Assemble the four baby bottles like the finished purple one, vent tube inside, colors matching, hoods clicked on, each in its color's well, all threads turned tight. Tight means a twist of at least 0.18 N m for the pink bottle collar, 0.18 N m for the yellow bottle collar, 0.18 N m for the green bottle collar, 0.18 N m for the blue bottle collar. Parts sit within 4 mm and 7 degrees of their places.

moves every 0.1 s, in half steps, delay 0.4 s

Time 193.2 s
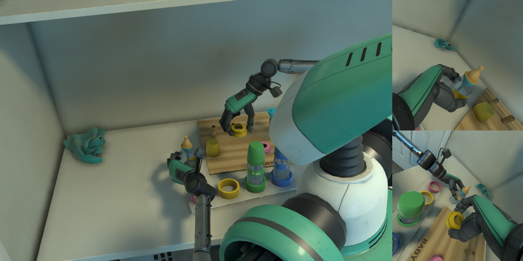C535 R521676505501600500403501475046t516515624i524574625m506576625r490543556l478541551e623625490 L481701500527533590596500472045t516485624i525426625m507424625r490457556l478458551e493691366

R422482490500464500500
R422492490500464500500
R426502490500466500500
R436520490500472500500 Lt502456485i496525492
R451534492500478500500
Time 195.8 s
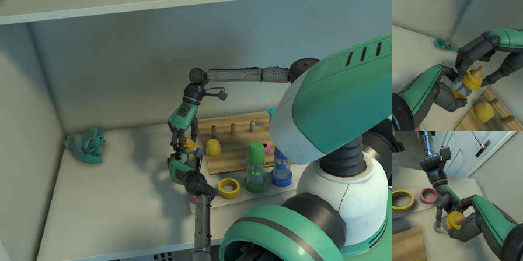C535 R480685498500600500439500421045t515515624i524574625m506576625r490543556l478541551e570628492 L481701500527533590596501471044t517485624i524426625m507424625r490457556l478458551e493691366

R500504502500512500500
R498504502500528500500
R498504502500552500500e546480512
R498504502500572500500
R498504502500584500500
R499504504500586500500e543454502
R499504504500580502500
R499504504500574502500e509438489
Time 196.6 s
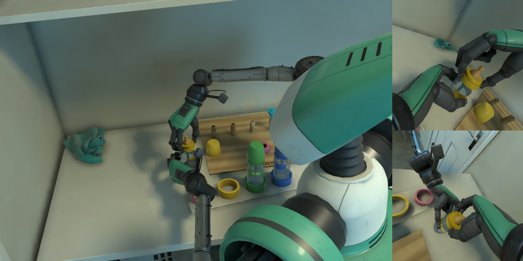C535 R480685499500600500424500435045t515515624i524574625m506576625r490543556l478541551e575626494 L481701500527533590596500471044t516485624i524426625m507424625r490457556l478458551e493691366

R499504504498570500500e494450489
R498504502500570500500e493480495
R499504504500572500500e492508501
R499502506500576500500t501518497i498491498m500491498
R499502504500586500500
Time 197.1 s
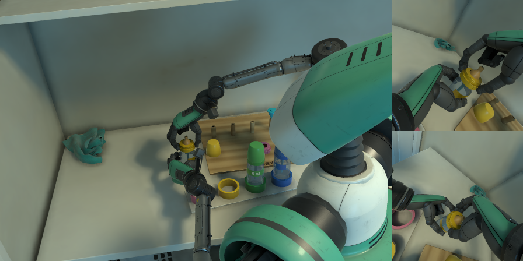C535 R480686499500600500400500502045t516515624i524574625m506576625r490543556l478541551e585614494 L482701500527533590596500471044t516485624i524426625m507424625r490457556l478458551e493691366

R499502504500596500500
R501502506500602500500
R501502506500604500500
R501502504500602500500e413502467
R503502504500602498500
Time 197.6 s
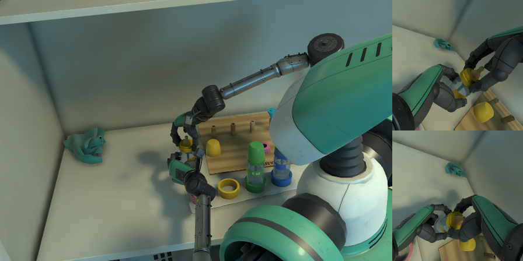C535 R480686499500600499424500565045t516515624i524574625m507576625r490543556l478541551e580611492 L482701500527533590596500471044t516485624i524426625m507424625r490457556l478458551e493691366

R503502504500602498500
R504502503500600498500e426522457
R504502501500584500500
R502502502500562500500e453514468 Lt499456485
R502502502500536498500
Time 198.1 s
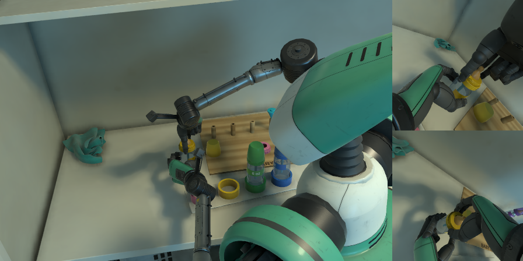C535 R480686500499600500508500600045t517514624i523574625m507576625r490543556l478541551e560612486 L482701500527533590596500471044t516485624i524426625m507424625r490457556l478458551e493691366

hold
Rt499519497
hold
Rt499515498i499493499m500494499
R500502502500500500500t499506500i500497500m500498500
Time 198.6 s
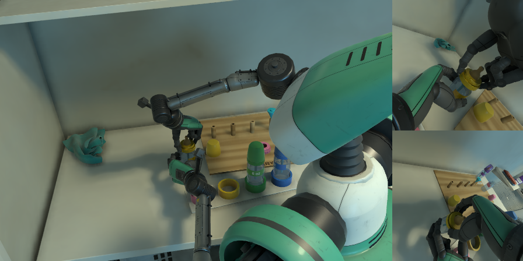C535 R481686500500600500568500573045t517514624i523574625m507575625r490543556l478541551e545617477 L482701500527533590596500471044t516485624i524427625m507425625r490457556l478458551e493691366

R498502502500502500500t500499500i500501500m500501500
Rt500499500m500501500
R498502502t500499500i500502500m500502500
R496502503500486500500t500498500i500503500m500502500
R496502503500470500500t500496500i500506500m500506500r500499501l500500501
R496500501500448500500t499496500i500507500m500506500r500498504l500499503
R498498500500430500500t499499500r500499503l501497504
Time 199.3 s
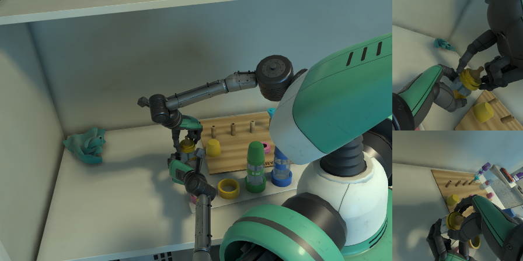C535 R481686500500600500570500571049t517512625i524575625m507577625r490543556l478541551e545617476 L482701500527533590596500471044t516485624i524427625m507425625r490457556l478458551e493691366

R498500500500416500500i500503500r500498506l501498505
R496500499500408500500r500500504l500499503e569472537
R496502499500404500500t499501500r500500504l500500502
R497500496500404500500r500500502l500500502e579484532
R500500498500404500500r500500502
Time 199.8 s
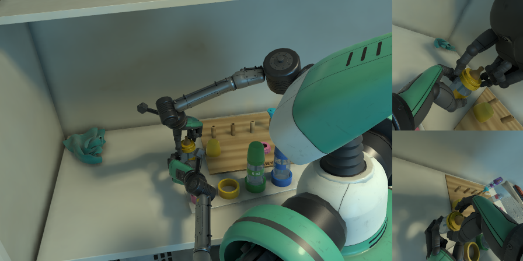C535 R480686500500600500541500591060t516508625i524582625m507583625r490542559l478540553e551614481 L482701500527533590596500471044t516485624i524427625m507425625r490457556l478458551e493691366

R500500498500404500500r500500502l501500502
R500504500498404498500r500500502l501500502e569512521
R500502500498406500500r500499501
R500500500500414500500r500499501
R500500502500422500500
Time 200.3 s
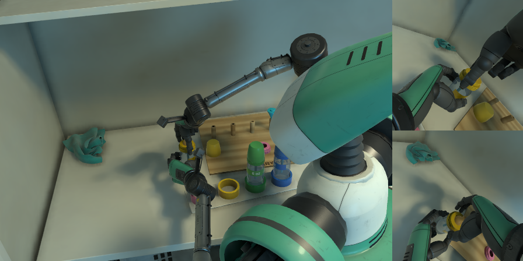C535 R480686499500600501456499590059t515509625i524584625m507584625r490541564l478539558e571609490 L482701500527533590596500471044t516485624i524427625m507425625r490457556l478458551e493691366

R501500504498430500500t500503500i500496500m500496500
R501502504498438502500t500504500i500495500m500495500
R498502502500450502500t500504500i500495500m500495500e501522504
R498502502500472500500t500504500i500495500m500495500
Rt500499500i500495500m499500500
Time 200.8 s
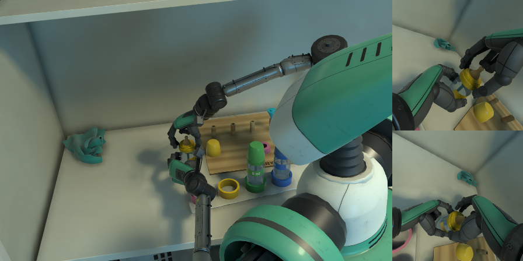C535 R480686498501600501404501528059t515509625i524584625m507584625r490540566l479539560e585613494 L482701500527533590596500471044t516485624i524427625m507425625r490457556l478458551e493691366

Ri500495500m500501500
R500500502500504500500t500501500i500500501m500499500
R500502502500516500500t500509499i500497500m500495499r500500499l500500499
R498502502500532500500t501515498i499494499m500492498r500500497l500500497
R498502502500550498500t501518497i499491498m500491498l501500497e495476495
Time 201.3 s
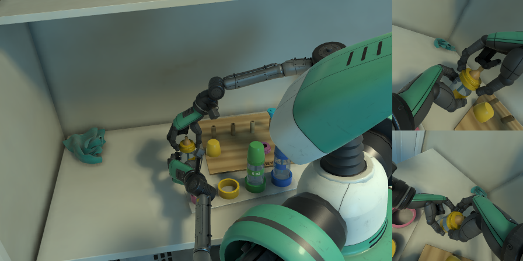C535 R480686498499600500400499493050t515512625i524576625m506578625r490540566l479539560e586618495 L482701500527533590596500471044t516485624i524427625m507425625r490457556l478458551e493691366

R496502503500566500500m500491498r500500497e494488497 Le500502498
R496502503500580500500t501518497i499490498m500489498r500500497l501501497e488506498 Lt498456485i498524493
R497500504498588500500
R497500504498594500500r500500497l500500498
R497500504500598500500r500500497l500500498e435490484
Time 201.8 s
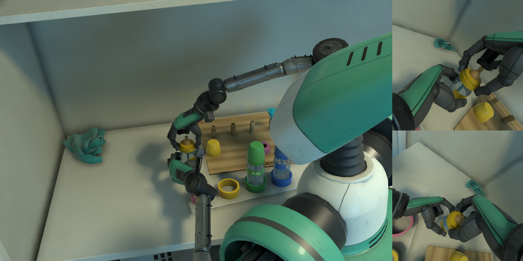C535 R480686499500600500400500510048t515514624i524576626m506578625r490540564l479539558e585615494 L482701500527533590596500471044t516485624i524427625m507425625r490457556l478458551e493691366

R497500504500598500500
R499500504500598500500e420494472
R499500506500598500500r500501498l500501498
R501500506500598500500
R501500504500598500500e424512460
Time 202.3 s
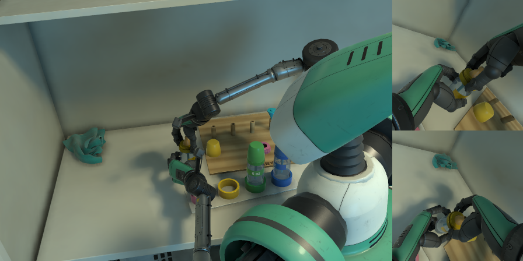C535 R480687499500600499443500582047t515514624i524575625m506577625r490540560l479539554e576615492 L482701500527533590596500471044t516485624i525427625m507425625r490457556l478458551e493691366

R503500504500596500500i499492499r499501499l500501499
R502500502500580500500e438518462
R502500502500560500500
R500500502500534500500r500502499
R500500502
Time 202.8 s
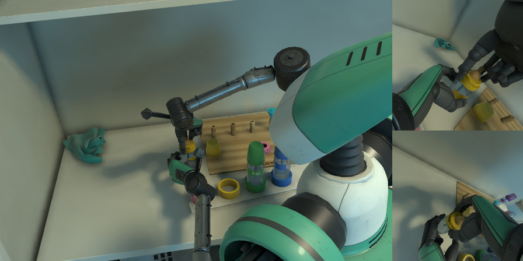C535 R480687500499600500529500596047t515514624i524574625m506577625r491541557l479541551e555616484 L482701500527533590596500471044t516485624i525427625m507425625r490457556l478458551e493691366

hold
R500500502500500500500
Rt501515498i499494499m500493498
R500500502500502500500t500506500i499498500m500497500
R500500502500504500500t500499500i500501500m500501500
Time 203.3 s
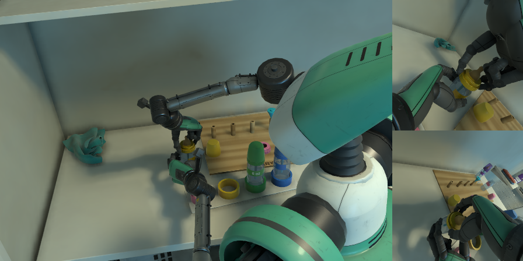C535 R480687500500600500569500573047t515514624i524574625m506577625r490543556l478541551e546620478 L482701500527533590596500471044t516485624i525427625m507425625r490457556l478458551e493691366

Rt500499500i500501500
Rt500499500i500502500m500502500
R498500500498488498500t500499500i500503500m500503500
R498500500500470498500t500496500i500506500m500505500r500499501l500500501
R498500500500450500500i500507500m500505500r500498504l500499503
R498500500500432500500t500499500l501497504e548470530
